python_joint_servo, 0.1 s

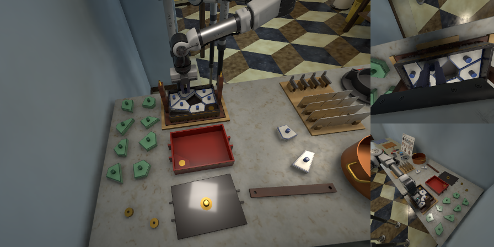R joints -44 96 102 133 95 77 91, 569 -122 67, 0 0 -100, -1 100 0, 14. Torso joints 665. Base. Camera 1134 -131 623, -56 -2 -83, 10 99 -9
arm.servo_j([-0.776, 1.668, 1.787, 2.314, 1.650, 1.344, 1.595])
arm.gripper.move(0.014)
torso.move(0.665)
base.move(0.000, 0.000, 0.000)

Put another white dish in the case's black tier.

arm.servo_j([-0.772, 1.656, 1.812, 2.310, 1.676, 1.334, 1.591])
arm.gripper.move(0.000)
